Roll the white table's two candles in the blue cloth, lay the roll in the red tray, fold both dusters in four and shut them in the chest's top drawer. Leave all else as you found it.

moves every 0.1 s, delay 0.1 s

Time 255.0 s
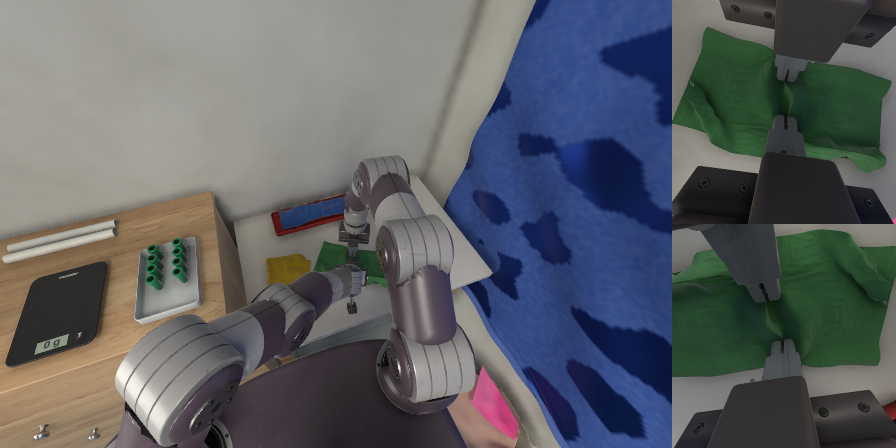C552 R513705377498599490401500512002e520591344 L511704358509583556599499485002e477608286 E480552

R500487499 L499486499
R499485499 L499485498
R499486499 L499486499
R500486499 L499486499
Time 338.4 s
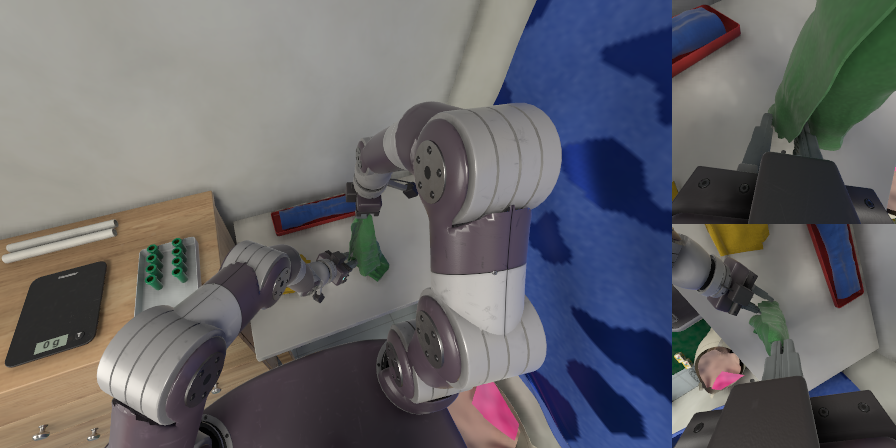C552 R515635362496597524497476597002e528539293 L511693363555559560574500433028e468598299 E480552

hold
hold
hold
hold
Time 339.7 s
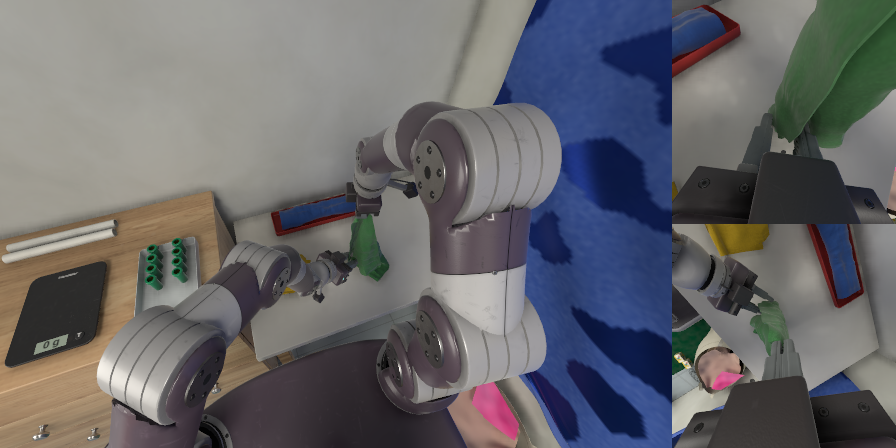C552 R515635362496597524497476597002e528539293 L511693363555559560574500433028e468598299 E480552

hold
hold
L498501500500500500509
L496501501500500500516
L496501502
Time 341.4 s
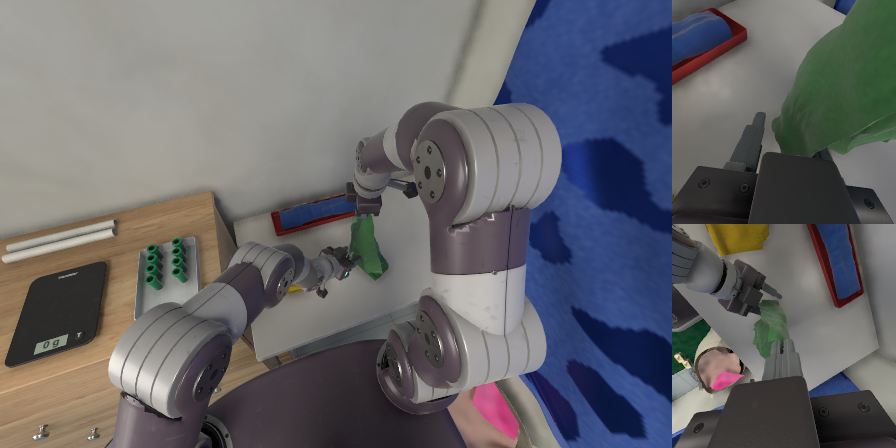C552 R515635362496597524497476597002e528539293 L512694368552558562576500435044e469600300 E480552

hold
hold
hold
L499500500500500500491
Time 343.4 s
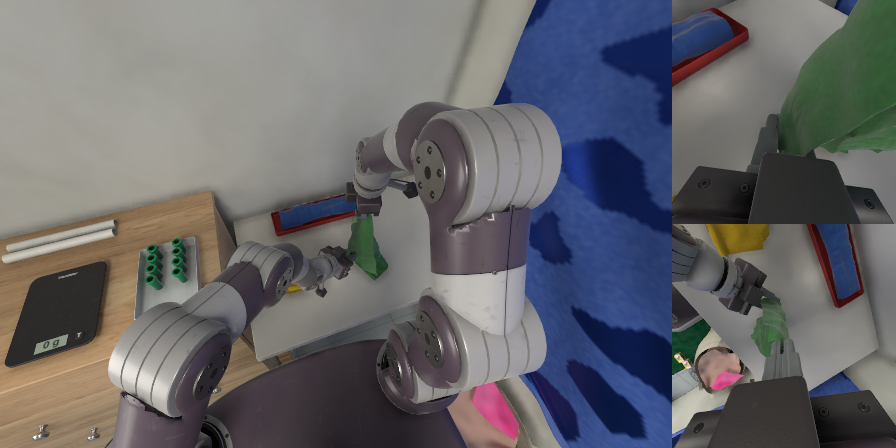C552 R515635362496597524497476597002e528539293 L511694368552559562576500435017e468600301 E480552

hold
hold
L500501499500500500495
hold
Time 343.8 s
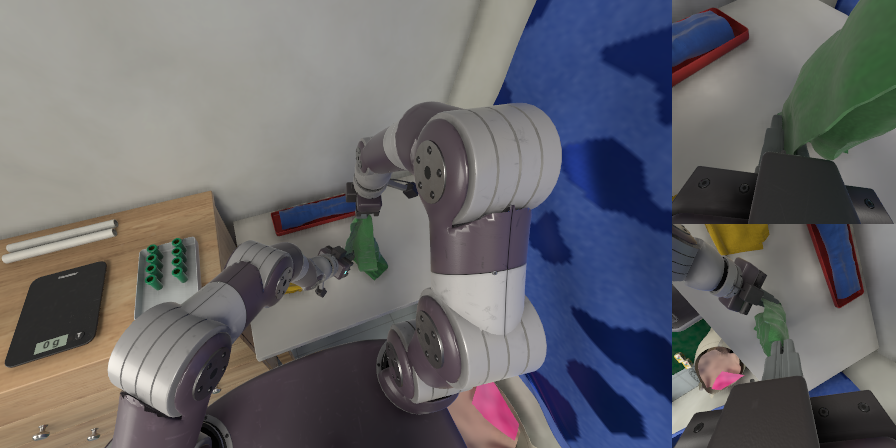C552 R515635362496597524497476597002e528539293 L511694368552559562576500435006e468600301 E480552

hold
hold
L499500499
hold
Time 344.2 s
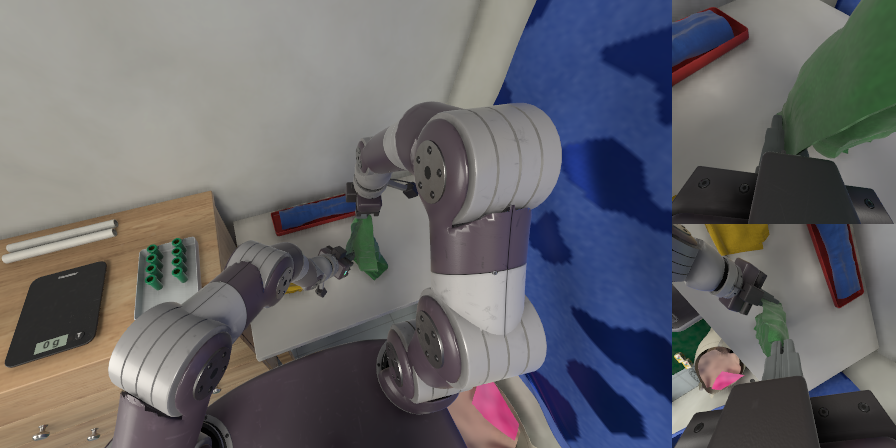C552 R515635362496597524497476597002e528539293 L511694368552559562576500435006e468600301 E480552

hold
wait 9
R502500497500498500500 L494496494501500504500
R505501496500496499500 L489491490501499509500
R507501494500496498500 L488488488501499511500
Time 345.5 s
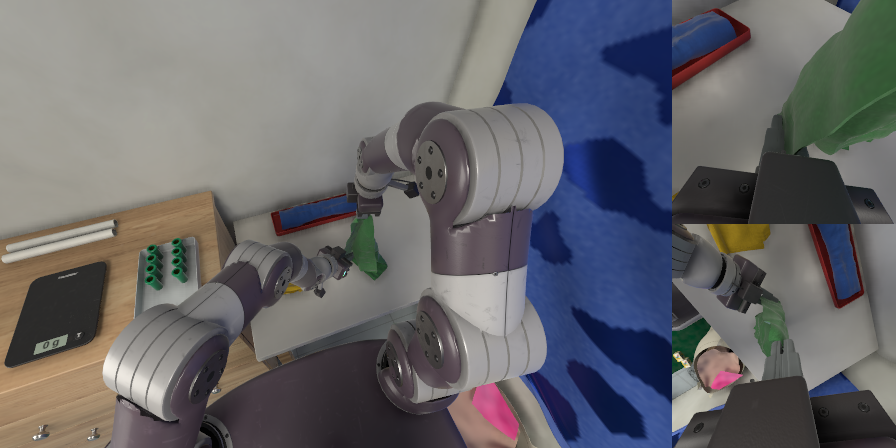C552 R516635361495597523494476597002e529539293 L509692366548561563576505436006e468597299 E480552

R507501494500496498500 L488488488502499511500
R507501495500496498500 L487488489502499512500
R508501495499495498500 L487487490501499512500
R509501494499495498500 L489486489500501512500
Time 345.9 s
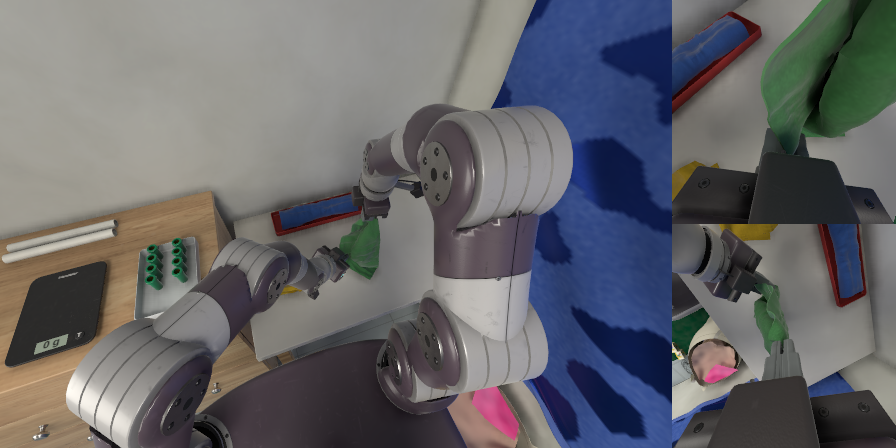C552 R519635360496597522487477597002e530538292 L504687362537567564575519437006e468588294 E480552

R509501493500495498500 L490484489499503512500
R509502493500494497500 L491483490497505512500
R510503493499494497500 L491481490496507511500
R511503493499494498500 L491480490495508511500
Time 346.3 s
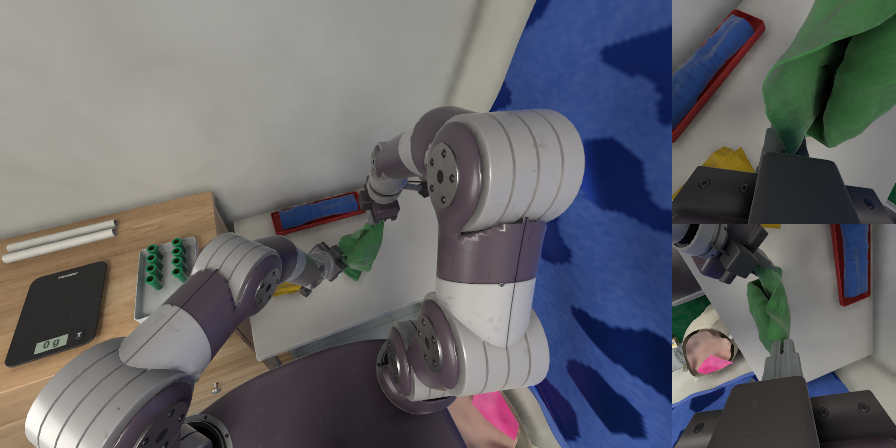C552 R524636357498598521478479595002e531538291 L500679358529575560566529431006e467578289 E480552

R511503492499494498500 L491478491494509511500
R511503491499494498500 L492477491494509511500
R511503492500494497500 L493478492494509511500
R511502492500494497500 L495480493495508510500
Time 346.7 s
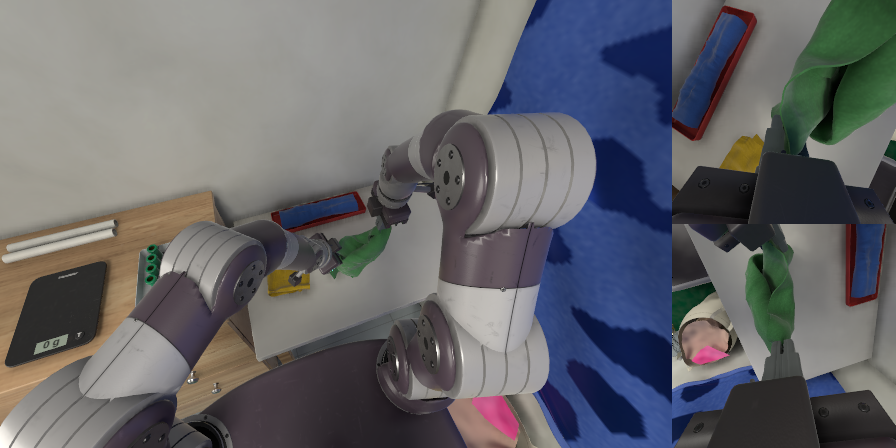C552 R529637354499598520469481593002e532538289 L497669355524583550552532421006e465567287 E480552

R509502493499495498500 L497483495495508509500
R508502494499496499500 L498486495496508508500
R507503495499496499500 L498487496496507506500
R506502495499496498500 L499488495497507504500
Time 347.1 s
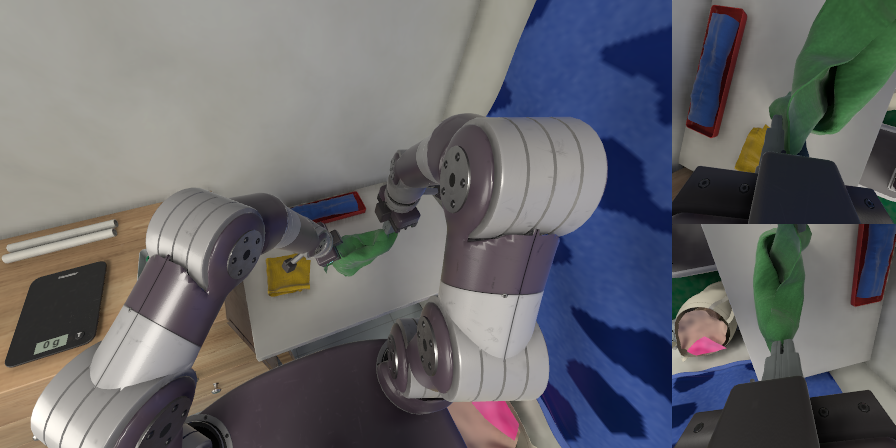C552 R532638352500598519463483591002e533538288 L496662353519589542539533414006e466558289 E480552

R506502494499496498500 L500489494497508504500
R507502493499495499500 L500486495497509505500
R509503492499494499500 L500483495496510506500
R511503492499494498500 L500482495496511506500
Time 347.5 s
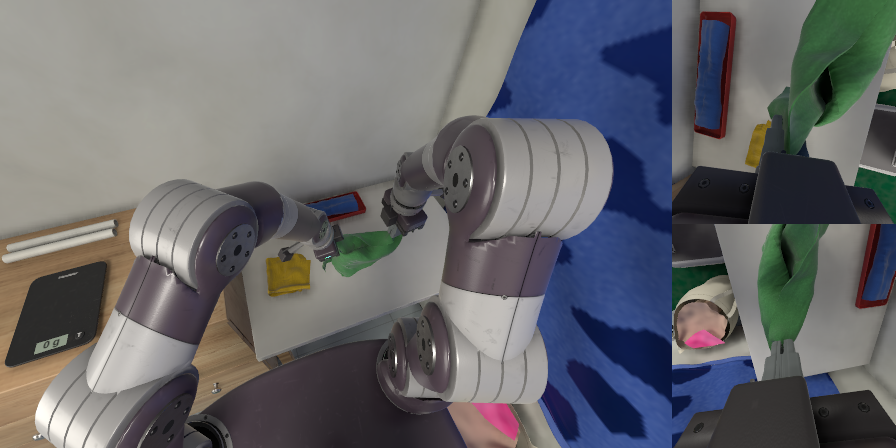C552 R536638350500599517456485588002e533538287 L496656351518592536526531408006e465554287 E480552

R510503492499495498500 L500482494496511506500
R509503492499495498500 L499483495496511506500
R509503492499495498500 L499484496496511506500
R509503493499495498500 L499485496496510506500
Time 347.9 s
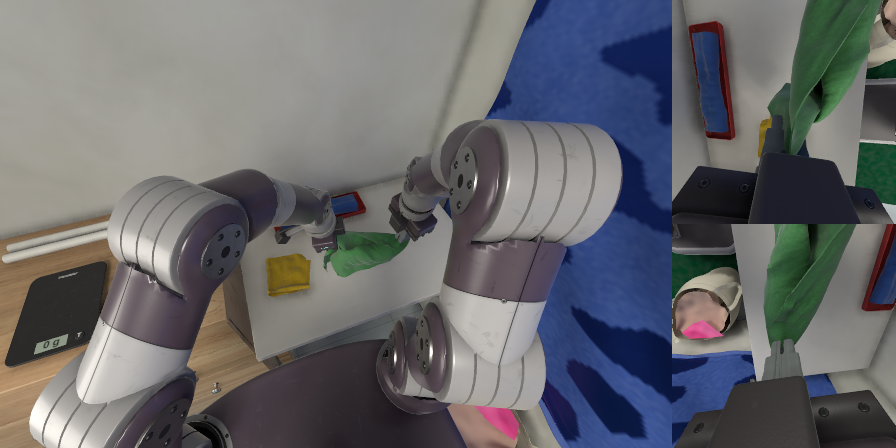C552 R540639347502599516450487585002e534537286 L496649350515595528510527404006e465551285 E480552

R508503493499495499500 L499486496496509506500
R508503493499495499500 L499486496496509505500
R508503493498495498500 L499486496496509505500
R505503495 L499490497498506504500
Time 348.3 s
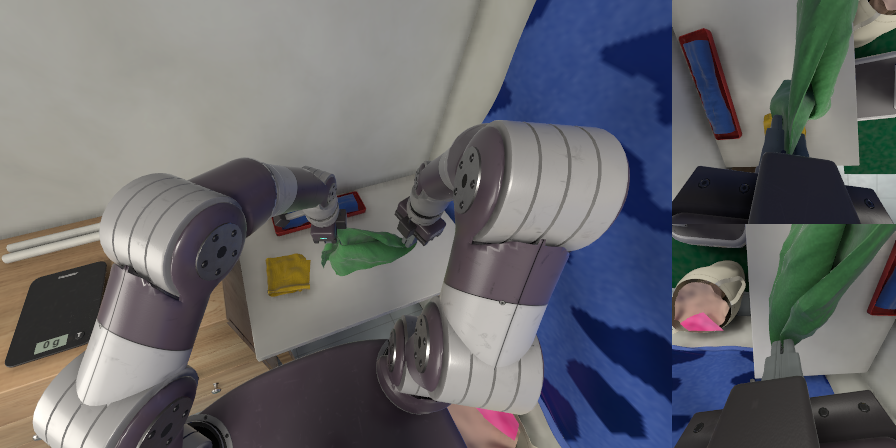C552 R544641344502599514442490581002e535538286 L496642348510597520492521403006e465550284 E480552

hold
R500501498
hold
hold
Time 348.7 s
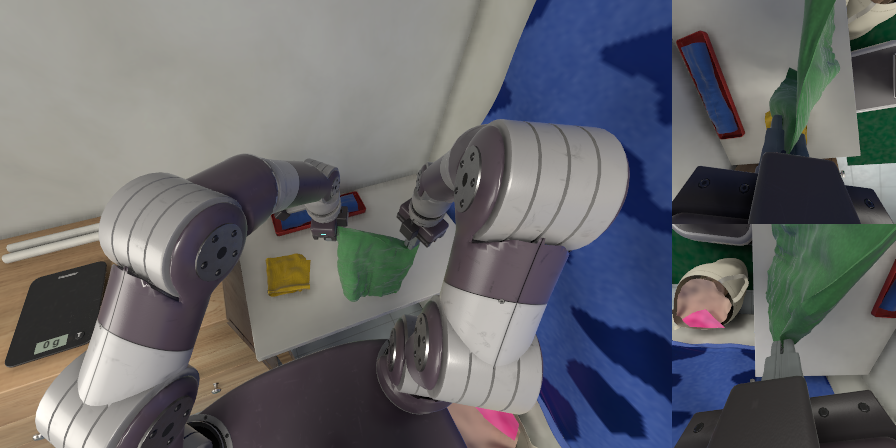C552 R545641344503599513442491581002e535538286 L496641348508598519490520403006e465549283 E480552

hold
hold
hold
hold
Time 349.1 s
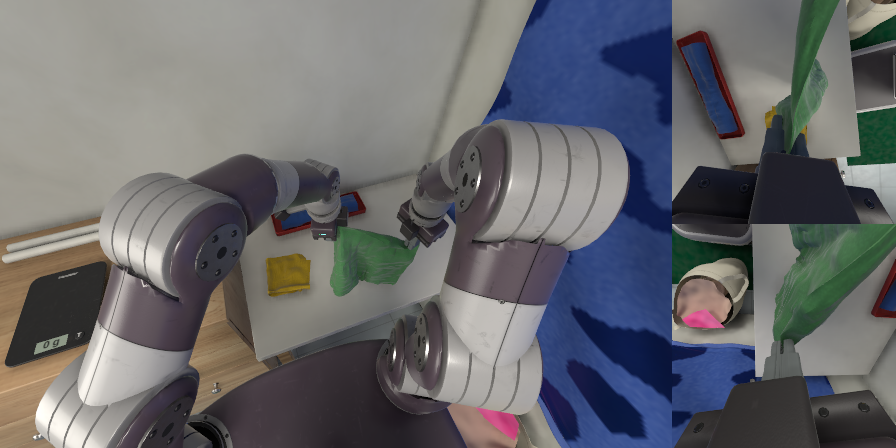C552 R545641344503599513442491581002e535538286 L496641348509598519490520403006e465549283 E480552

hold
hold
hold
hold
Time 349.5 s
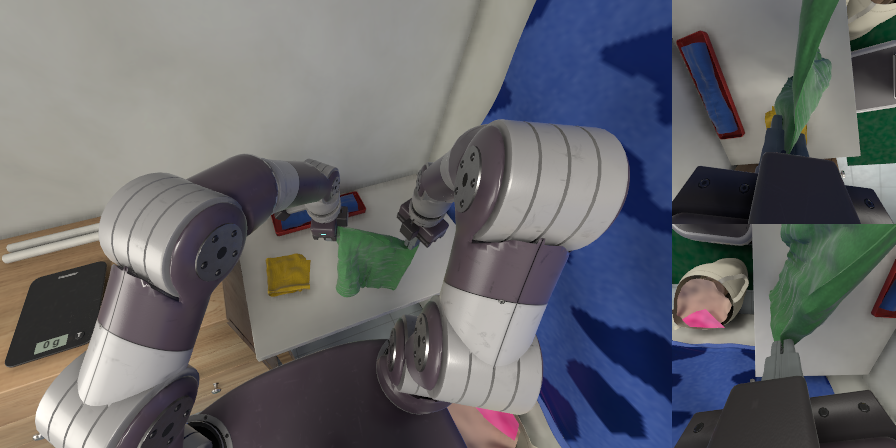C552 R545641344503599513442491581002e535538286 L496641348509598519490520403006e465549284 E480552

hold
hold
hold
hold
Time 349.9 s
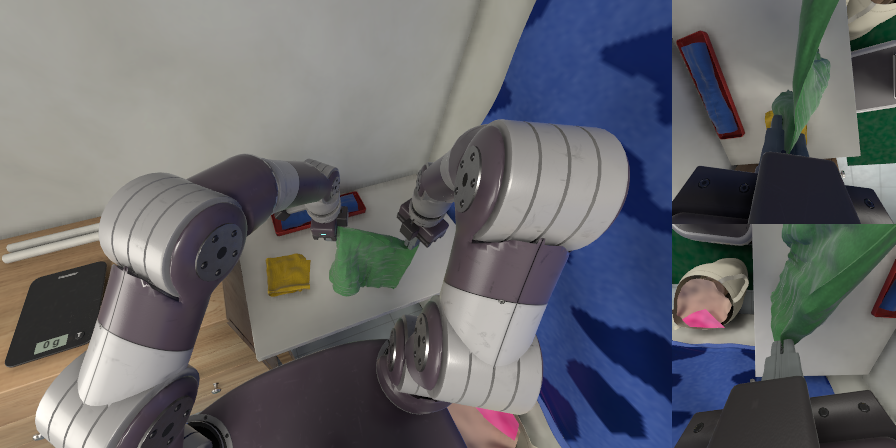C552 R545641344503599513442491581002e535538286 L496641348509598519490520403006e465549283 E480552

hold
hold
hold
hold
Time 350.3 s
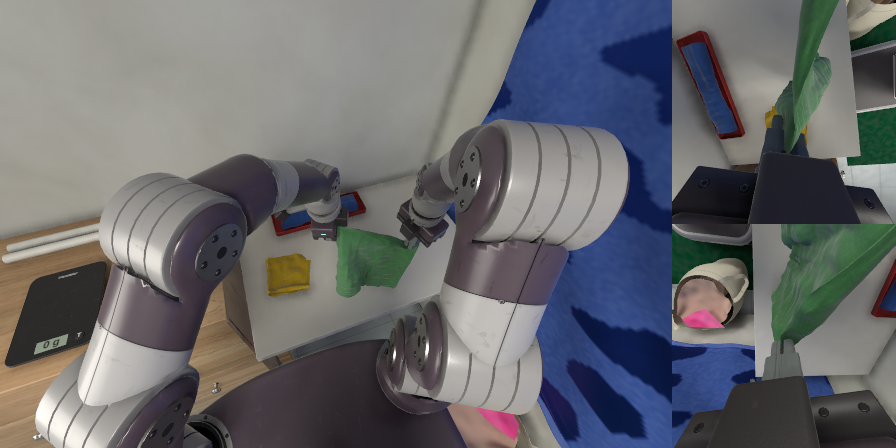C552 R545641344503599513442491581002e535538286 L496641348509598519490520403006e465549283 E480552

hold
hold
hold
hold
